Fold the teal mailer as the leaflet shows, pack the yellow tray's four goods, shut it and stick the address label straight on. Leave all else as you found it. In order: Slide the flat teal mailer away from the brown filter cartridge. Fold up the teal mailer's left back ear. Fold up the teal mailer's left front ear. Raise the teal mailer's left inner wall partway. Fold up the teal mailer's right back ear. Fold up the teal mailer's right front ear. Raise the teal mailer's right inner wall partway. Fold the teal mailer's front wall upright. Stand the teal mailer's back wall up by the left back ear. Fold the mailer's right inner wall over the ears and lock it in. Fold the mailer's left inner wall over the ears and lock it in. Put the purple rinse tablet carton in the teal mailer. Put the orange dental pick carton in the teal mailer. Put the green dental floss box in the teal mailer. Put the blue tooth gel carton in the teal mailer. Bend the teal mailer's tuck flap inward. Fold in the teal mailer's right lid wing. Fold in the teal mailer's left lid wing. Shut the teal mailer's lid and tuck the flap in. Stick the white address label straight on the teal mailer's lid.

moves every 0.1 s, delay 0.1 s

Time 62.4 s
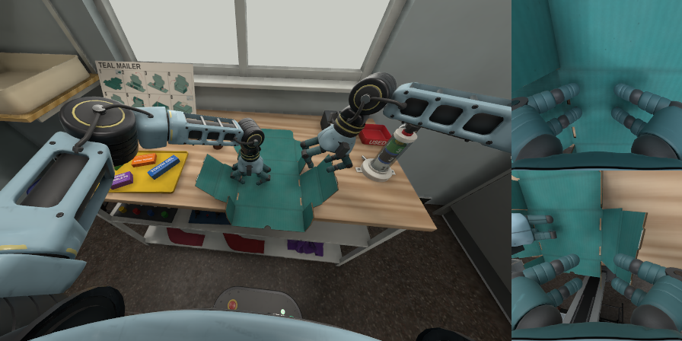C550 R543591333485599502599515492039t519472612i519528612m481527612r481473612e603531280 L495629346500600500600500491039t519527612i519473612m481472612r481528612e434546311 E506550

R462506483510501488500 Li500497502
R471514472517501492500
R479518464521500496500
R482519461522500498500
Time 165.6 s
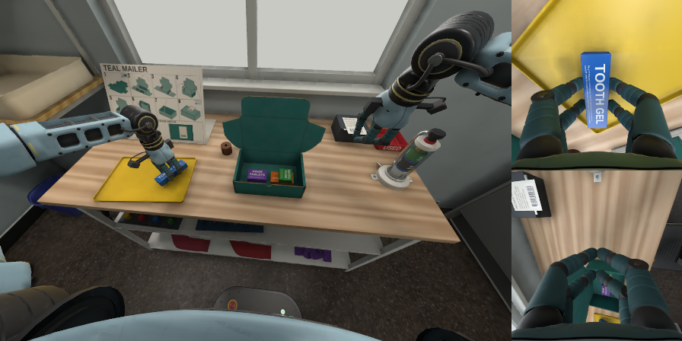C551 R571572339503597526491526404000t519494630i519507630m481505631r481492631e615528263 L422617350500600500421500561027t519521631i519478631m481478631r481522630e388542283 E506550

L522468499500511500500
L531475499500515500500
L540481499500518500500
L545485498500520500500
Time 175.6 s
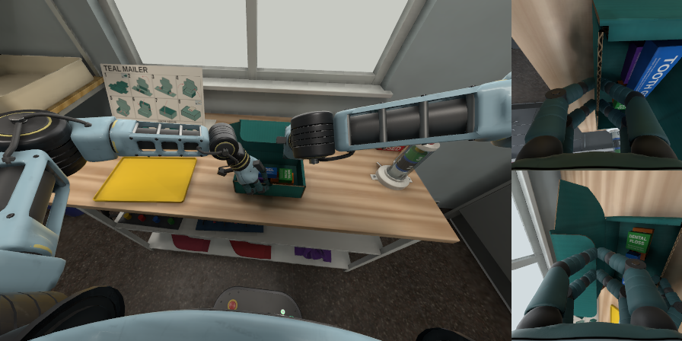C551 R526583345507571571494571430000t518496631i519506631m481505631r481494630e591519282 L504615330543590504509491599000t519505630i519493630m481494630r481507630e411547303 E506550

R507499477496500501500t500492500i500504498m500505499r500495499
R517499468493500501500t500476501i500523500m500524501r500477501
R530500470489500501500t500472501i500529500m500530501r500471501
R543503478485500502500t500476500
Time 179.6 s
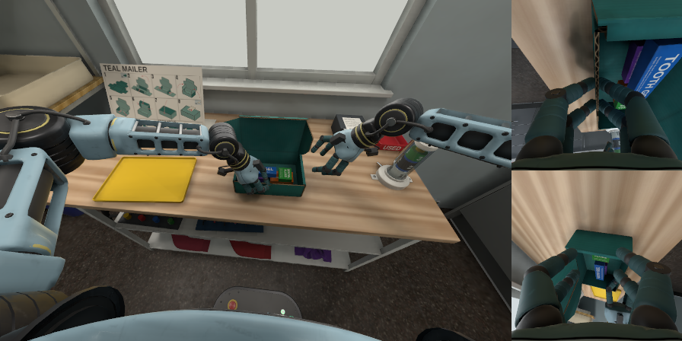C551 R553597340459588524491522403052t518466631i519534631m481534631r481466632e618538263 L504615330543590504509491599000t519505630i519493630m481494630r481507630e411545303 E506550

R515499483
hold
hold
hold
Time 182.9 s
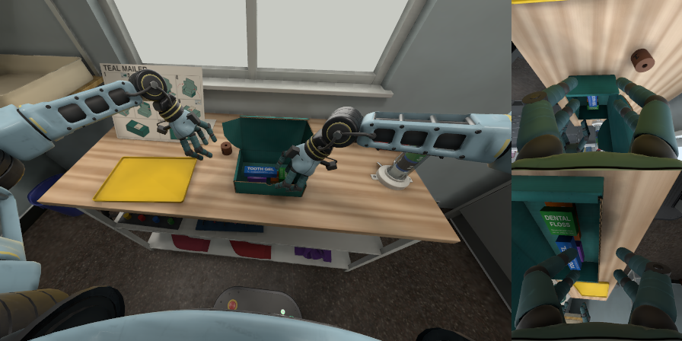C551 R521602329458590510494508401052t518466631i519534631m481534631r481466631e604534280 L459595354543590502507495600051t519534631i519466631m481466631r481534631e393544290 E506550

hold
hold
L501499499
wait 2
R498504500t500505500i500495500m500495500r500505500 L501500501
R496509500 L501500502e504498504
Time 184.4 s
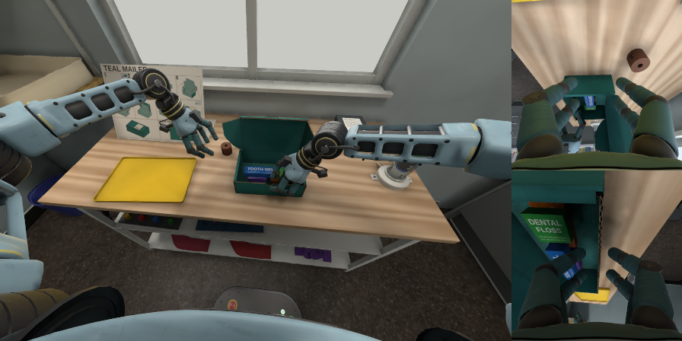C551 R517612330458590510494508401026t518479632i519522631m481520631r481480632e600537283 L460596357543590502507495600051t519534631i519466631m481466631r481534631e395544292 E506550

R499505499501501500500t500507500i500494500m500494500r500506500 L501499508
R499503499t500506500i500494500m500494500r500506500 L501499509
Rt500506500i500494500m500494500r500506500 L501500510501501500500
R499501499t500506500i500494500m500494500r500506500 L501500510
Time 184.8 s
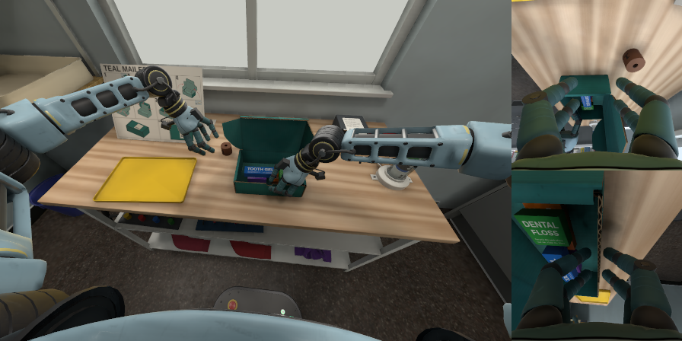C551 R517614330458590511493509401012t518486632i519515631m481514631r481486632e600538284 L460596361543590501507495600051t519534631i519466631m481466631r481534631e398544294 E506550

R500502499t500506500i500494500m500494500r500506500 L501500510
R500502499t500506500i500494500m500494500r500506500 L501499510
R500502499t500506500i500500499m500499500r500506500 L501499510
R499502499t500503498i500495498m500495498r500505498 L502499510
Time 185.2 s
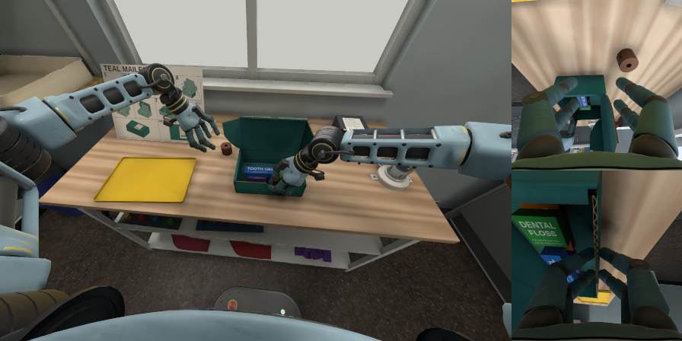C551 R516614330458590511493509401001t518493632i519510632m481509632r481492632e600538284 L460596365543590502507495600051t519534631i519466631m481466631r481534631e401544296 E506550

R499503499t500511494i500483491m500482491r500517491 L507499507
Rt500518488i500470482m500470481r500528481 L513499504
R500502499t500521486i500467477m500467476r500532476 L521499499
R500502499t500520487i500468479m500468477r500531477 L526500494
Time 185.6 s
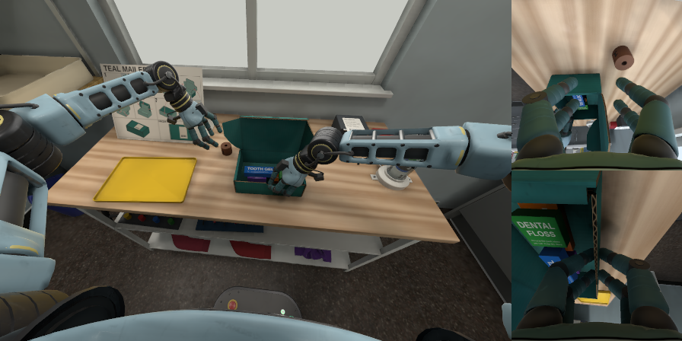C551 R516615330458590511493509401000t518495630i519508630m481507630r481494631e600538284 L464596367543590502507495600051t519534631i519466631m481466631r481534631e404544298 E506550

Ri500469479 L520501483503500500500
Rm500469478 L511502473506500500500
Rt500519488 L506502467510500499500
L509502465512500499500
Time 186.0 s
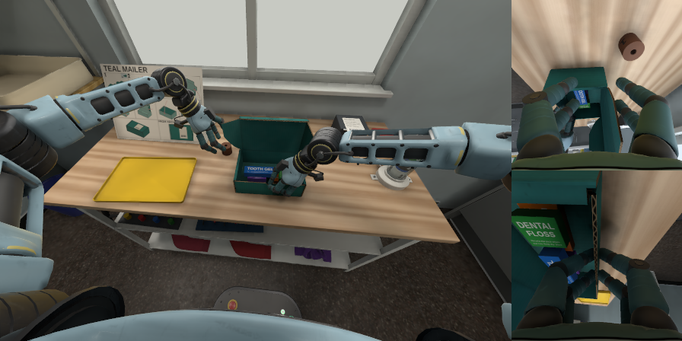C551 R516615330458590511493509401000t518495630i519508630m481507630r481494631e599538284 L469596360542590508507488599051t519534631i519466631m481466631r481536631e399544295 E506550

L517503468512500498500e480498482
Re497498502 L524503472512501499500r500497500e489496488
L530504480512501499500r500495500e499496498
L533504487513501499500
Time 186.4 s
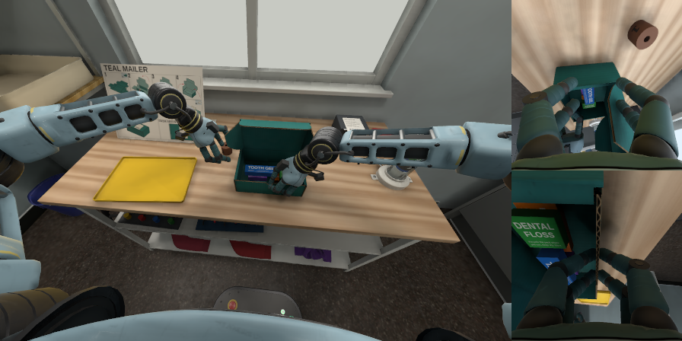C551 R516615330458590511493509401000t518495629i519508630m481507630r481494631e599537285 L476597351543587521506473596051t519534631i519466631m481466631r481537631e394542290 E506550

L535503495513501499500r500495500
L535503502513501499500
L533503510513501499500
L527502514511501499500r500498501
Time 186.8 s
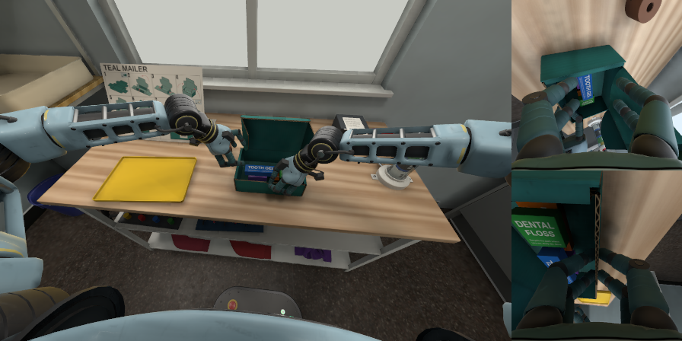C551 R516614330458590511493509401000t518495629i519508630m481506630r481494631e599537284 L487598351545583534506459591052t519534631i519466631m481466631r481532631e398542294 E506550

L509500504504500499500
L490498492495500500500r500501501
L474496486489500500500r500502500
L466496488487500501500r500503500
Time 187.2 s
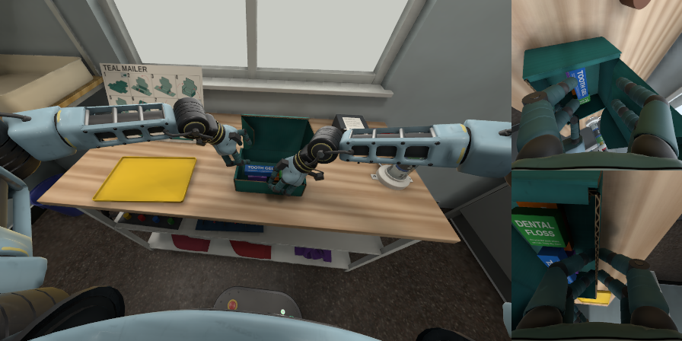C551 R516614330458590511493509401000t518495629i519508630m481506630r481494631e599537285 L487598351545583533506460591052t519534631i519466631m481466631r481530631e397542293 E506550

Rt500519489r500532476 L463495496486500501500r500504500
L463495503486500501500r500504500
L465496507487500501500e495499495
L468496508489501501500r500501500
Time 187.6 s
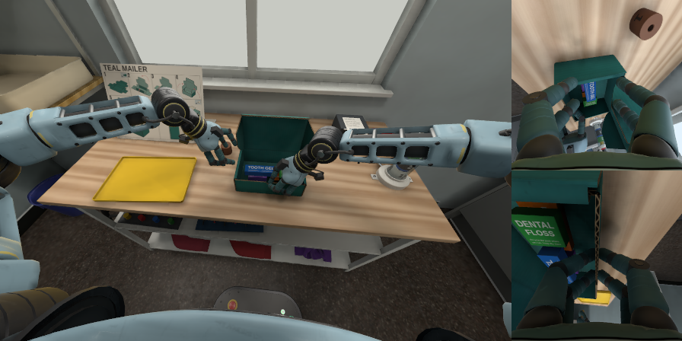C551 R516614330458590511493509401000t518495629i519508630m481506630r481494631e599537285 L474597351544587520506475597052t519534631i519466631m481466631r481534631e393543289 E506550

L471497508491500501500
L474497507492500501500
L483498505
hold
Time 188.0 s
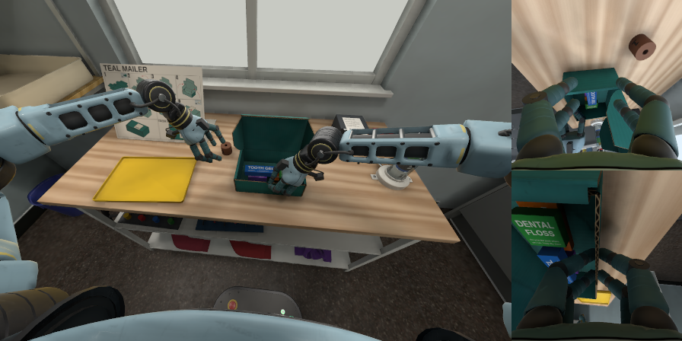C551 R516615330458590511493509401000t518495629i519508630m481506630r481494631e599537284 L465596353544589511507485599052t519534631i519466631m481466631r481534631e392543288 E506550

L498499500
hold
hold
R500500499500500500500
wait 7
Rt500513493i500477487m500477486r500524484
R500501499t500504498i500493497m500493497r500507496
Rt500498500i500502500m500502500r500498500
R500500500500501500500t500496500i500504500m500504500r500496500
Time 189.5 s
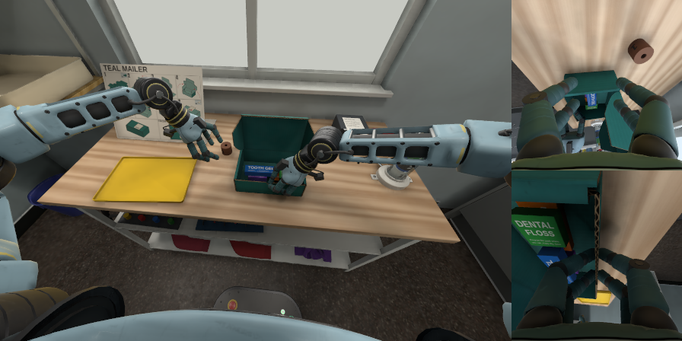C551 R516615330458590511492509401000t518494630i519508630m481507630r481493631e599537285 L464596353543590511507485599052t519534631i519466631m481466631r481534631e392543288 E506550

R503492500t500495500i500505500m500505500r500494500
R507481500t500480501i500520501m500519500r500481500
R512470499t500475501i500526501m500526500r500475500
R519465498501500499500i500520500m500521500r500480500
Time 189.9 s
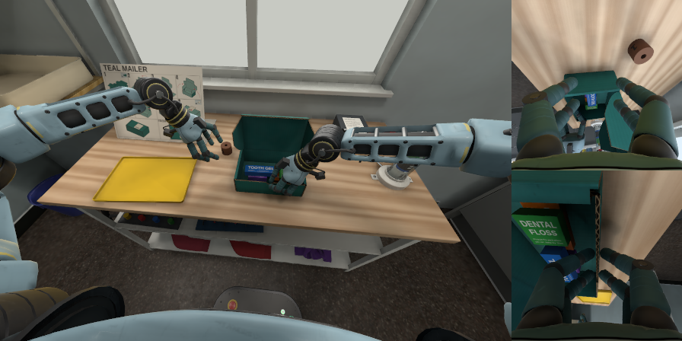C551 R518611330458590511492509401021t518482631i519519631m481517631r481482631e601535282 L464596353543589510507485599052t519534631i519466631m481466631r481534631e392543288 E506550

R533469496501499498500i500510500m500512500
R546475496502497497500i500503500
R557482496503496496500
R563485496504496495500
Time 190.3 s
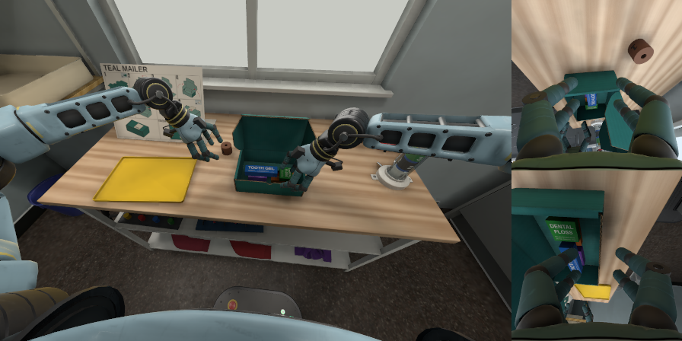C551 R529601330460591513493511401051t518466631i519534631m481533631r481467631e610534273 L464596353543589511507485599052t519534631i519466631m481466631r481534631e392543288 E506550

R564486497504496494500e527503463 L500499500
R562487499503496493500e521501467 L500498501501501502500
R552487508503495492500e510499482 L500496505501504505500
R541487518502493490500 L500493510503508509500
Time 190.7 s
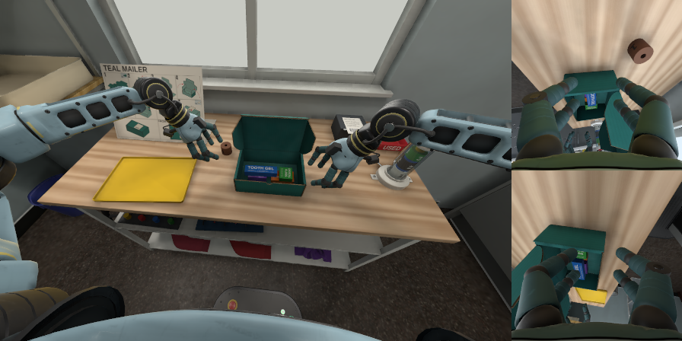C551 R551596329466593515499516401052t518466631i519534631m481534631r481466631e618535261 L464596354542590511508485599052t519534631i519466631m481466631r481534631e393542289 E506550

R530487530502492489500 L500490516504511512500
R522487538501491487500 L500488519505513515500
R517487541501490487500 L500487521505513517500
R513486542502490487500 L501486521505513517500
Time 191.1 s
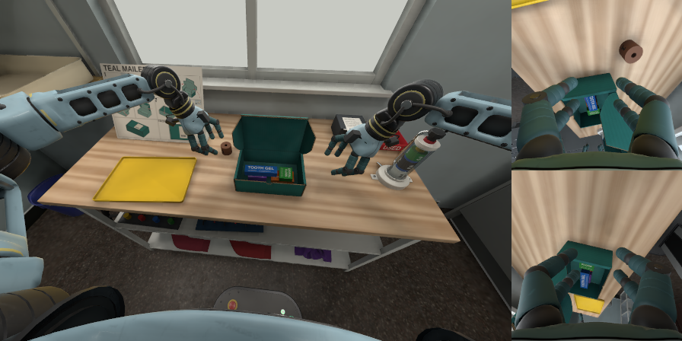C551 R562592340476596514511517402052t518466631i519534631m481534631r481466631e613532268 L464592360530595510523483596052t519534631i519466631m481466631r481534631e400539295 E506550

R505486544502492489500 L506485522504511514500
R494486547502495492500 L511484522503508510500
R481487545501497495500 L517485521502505506500
R473489540 L522488517
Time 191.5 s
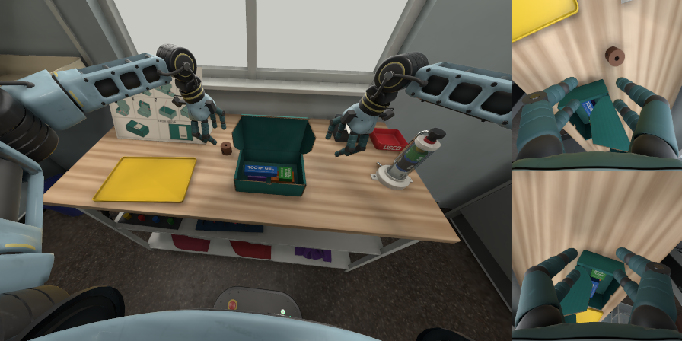C551 R563587355486598513522516404052t518466631i519534631m481534631r481466631e601530280 L466588368516598511537484591052t519534631i519466631m481466631r481534631e412535301 E506550

R469492527 L526492510
R468496513 L528495502
R471499502 L527498495
R474499497e488496504 L524498491
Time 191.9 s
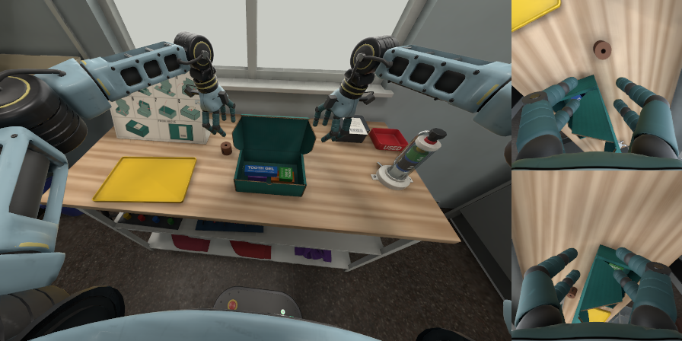C551 R553585364488598513523516404052t518466631i519534631m481534631r481466631e591529287 L475585371515598511539484591052t519534631i519466631m481466631r481534631e420534304 E506550

R478499495 L521499490
R481500494501500500500 L518499491501500499500
R483500493502500500500 L515500490502500499500
R486501491505500500500m500501500 L512501489505500499500
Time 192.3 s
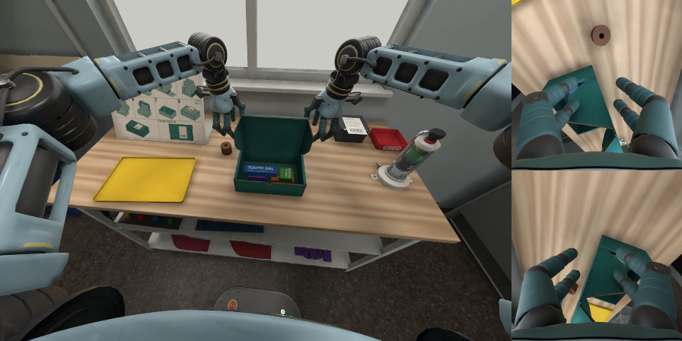C551 R545585363488598514523517404052t518466631i519534631m481534631r481466631e589528287 L482585368515598512539483591052t519534631i519466631m481465631r481534631e422534305 E506550

R491503485511500499500 L506503484511500499500
R495505479517500499500 L501505478516500499500m500501500
R497507476519500499500 L499507475519500498500e468492484
R497509476519500499500 L498510476519500498500e471495485
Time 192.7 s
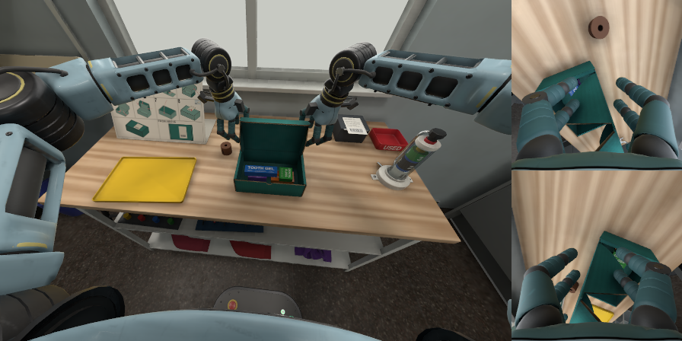C551 R542586358489595528523530407052t518466631i519534631m481534631r481466631e597525281 L484586363516596525539471587052t519534631i519466631m481466631r481534631e413532301 E506550

R497511479517500499500 L499511480517500498500
R498513482515500499500m500501501 L499513483515500498500
R498514484514500499500 L499514484514500498500
R499514485513500499500 L499515485513501498500
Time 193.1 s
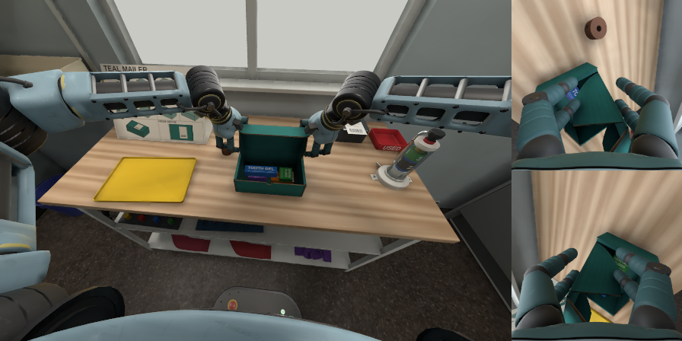C551 R542590352490588547523548415052t518466631i519534631m481534631r481465631e603524276 L484590358518588545537452579052t519534631i519466631m481466631r481536631e406532297 E506550

R499514486512499499500 L499515486512501498500
R499515488511498500500 L499514487511501498500m500499500r500497499
R499515489509498502500e511515496 L499515489509502497500
R499515490507497503500r500502500e513518495 L499515490506503496500r500496499
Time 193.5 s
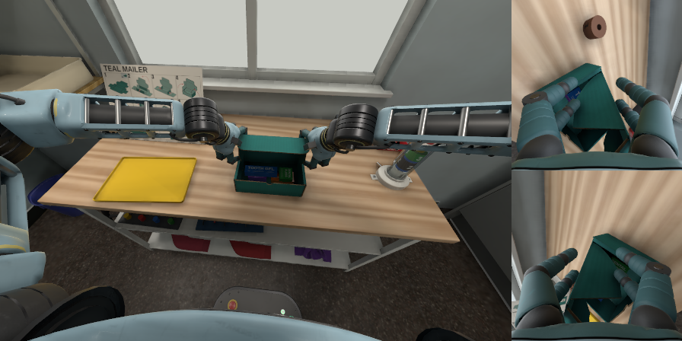C551 R541595348490580559524560424052t518466631i519534631m481535632r481465631e606526274 L483595353520580557537440571052t519534631i519466631m481466631r481536631e402535295 E506550

R499513491502496503500m500499499 L498513491501504497500r500496500
R500511492496495503500 L498511492495505498500r500496500
R501507493489493503500r500503500 L497508494489507500500r500495500e499497498
R501504494485493502500 L498506495484507501500
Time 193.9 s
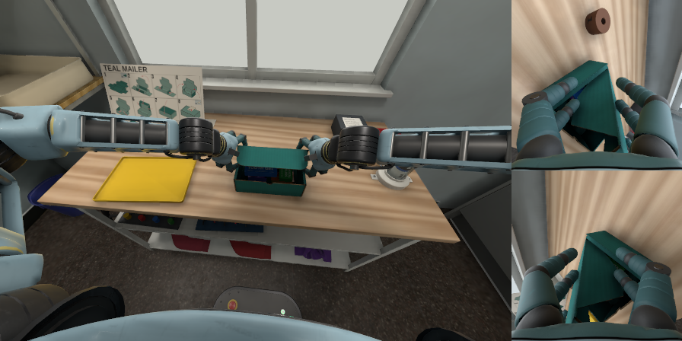C551 R541599346484579560526561425052t518466631i519534631m481534631r481465631e609530272 L483599350526579556538438569052t519534631i519466631m481466631r481536631e399537294 E506550

R501501496487494501500 L498502497487505502500
L499501498492503501500r500495501
hold
Lr500495501
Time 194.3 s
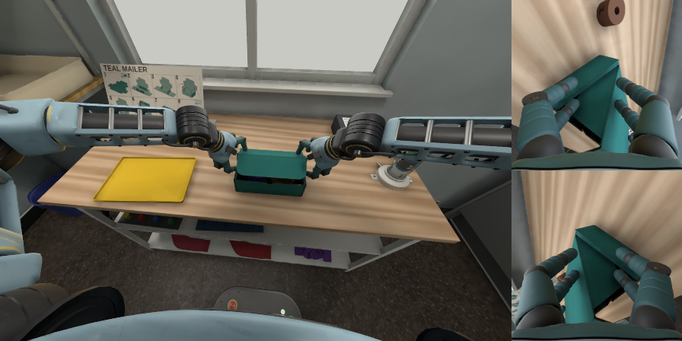C551 R541600344480586547530552420052t518466631i519534631m481534631r481466631e609529272 L483600349528586543543448574052t519534631i519466631m481465631r481535631e399535294 E506550

L500500499
Lr500495500
L496495499498496501500m500501500
L488485499494490501500
L482472497490485502500
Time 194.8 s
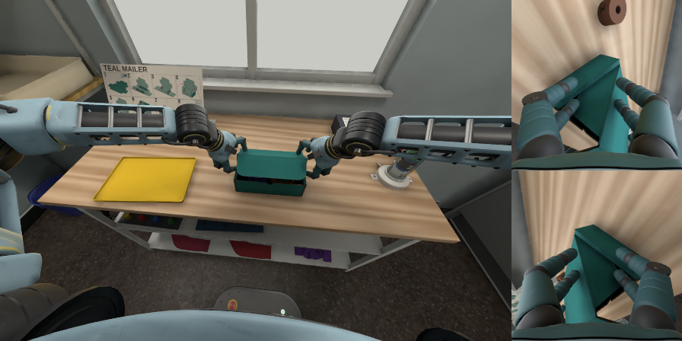C551 R541600344480586547530551420052t518466631i519534631m481534631r481466631e609529272 L482600349527586542541450576052t519534631i519466631m481465631r481534632e399535293 E506550

L481461493487483503500r500499499
Rm500500501r500503501 L484455488486483504500r500502499
L489451484485483505500r500503500
L500456481486485505500r500503500e517475502
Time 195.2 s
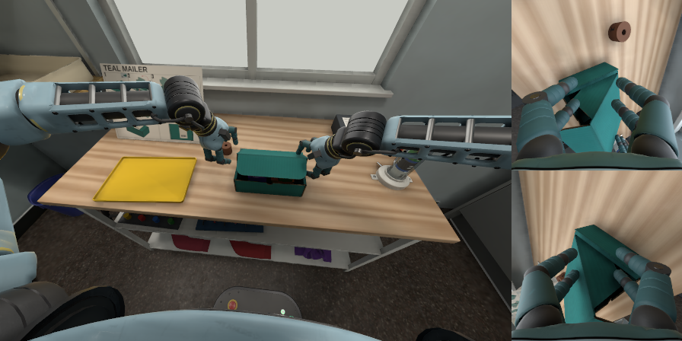C551 R541600344480586547530551420052t518466631i519534631m481534631r481465631e609529272 L476587346517593534526463589052t519534631i519466631m481466631r481532631e399529291 E506550

Rr500503500 L516467481489488505500e526475508
L534481483492491504500e537479515
L550494485495494504500e547484520
Rr500503499 L560502486497495503500e555488522
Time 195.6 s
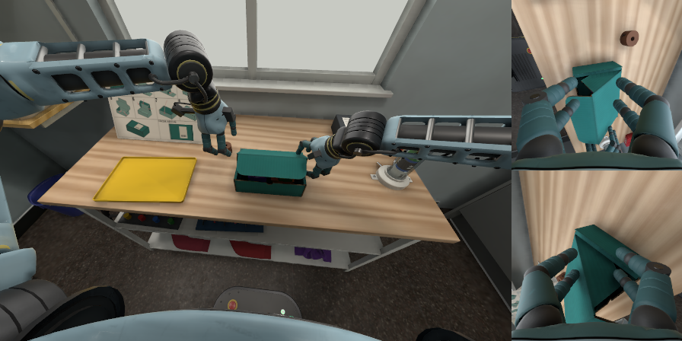C551 R541600344480586547530551420052t518466631i519534631m481534632r481466632e609529272 L482577340508597523515476596052t519534631i519466631m481466631r481534631e411521295 E506550

L564507486498496502500e560491520
L563509486499496502500
Rm500500499 L560512487500497502500
R499500499 L552518488501497501500
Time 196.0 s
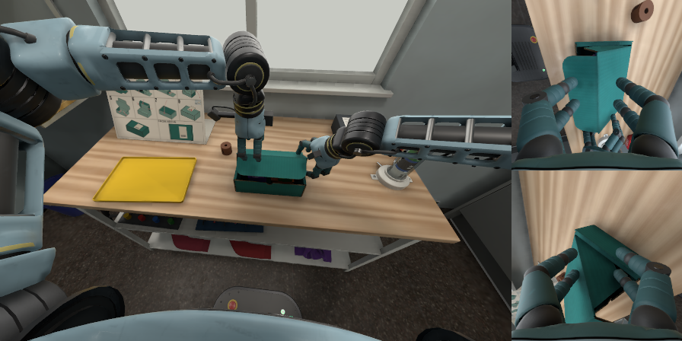C551 R541600344480586547530551420052t518466631i519534631m481534632r481465631e609529272 L503579336503598521511479597052t519534631i519466631m481466631r481534631e431518301 E506550

Rr500504499 L539528490503499500500
R500500501500499500500 L525532494505499499500
R501499504499497501500 L512528498507500498500
R505498511497493501500 L504519500506500498500
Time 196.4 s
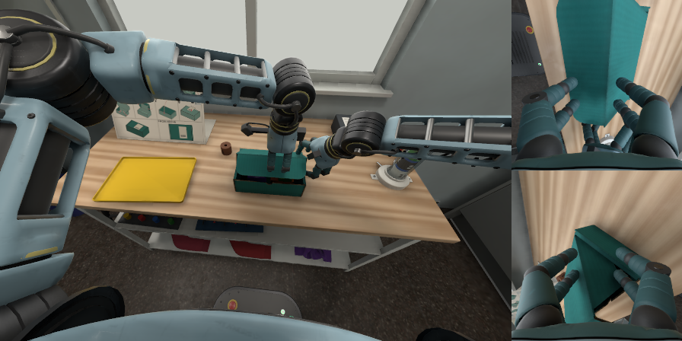C551 R541600344479586547530551420052t518466631i519534631m481534631r481466631e609529272 L516588333501597524509476597052t519534631i519466631m481466631r481534631e442521303 E506550

R511496521495487501500 L500509500
R512498532493482502500r500500501
R511503540492480503500r500498501
R506512544492480504500
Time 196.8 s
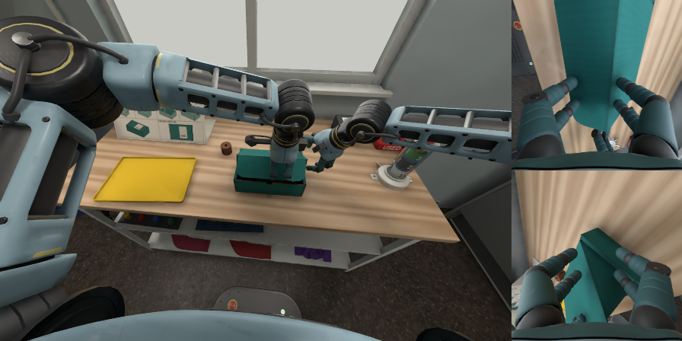C550 R545600352471588537542546422052t518466631i519534631m481534631r481468631e607533276 L517591334503596528509472595052t519534631i519466631m481466631r481534631e442521304 E506550

R501520546493480504500r500498500
R497529537494484504500
R495539522497489503500
R495540505 Lt500500501
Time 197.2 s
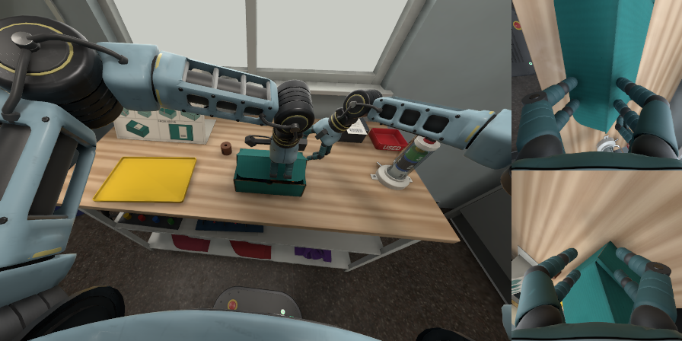C551 R545607366461590521556541428052t518466631i519534631m481534631r481466631e597544287 L517591333503596528509472595052t519534631i519466631m481466631r481534631e442521304 E506550

R495531493 L499500499
R497517489 L499502502503500500500
R498507491 L500506507507500499500r500501500
L500510512507500499500
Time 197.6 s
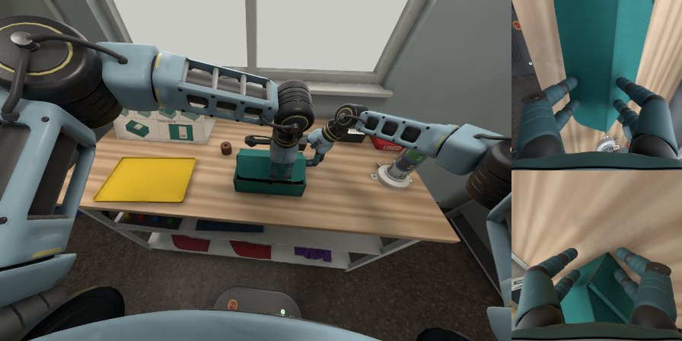C551 R544617365459589520558542430052t518466631i519534631m481534631r481466631e598548287 L517592334503595530509470595052t519534632i519465631m481465631r481534631e442521304 E506550

L501512516501500500500
L501512519494500501500
L501511521488500501500t499500499r500499500
L500509518487500501500
